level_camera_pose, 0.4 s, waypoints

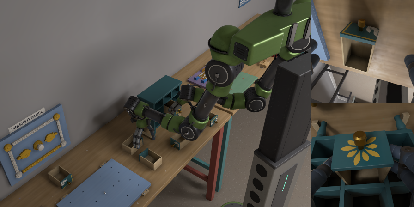R 94 1192 1519, -42 86 31, -60 -1 -80, 64, tips 0 -41 145, 12 41 146, -12 41 147. L -78 1271 1327, 5 92 -38, 63 26 73, 123, tips 0 71 146, 12 -70 147, -12 -70 147. Base. Camera 1375, -1 61 80, 100 2 0
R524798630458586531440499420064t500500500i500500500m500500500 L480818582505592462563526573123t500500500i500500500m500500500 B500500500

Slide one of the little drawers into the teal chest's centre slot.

R518798634458585531440499420050t500525494i500478496m500478496 L480818582505592462563526573124
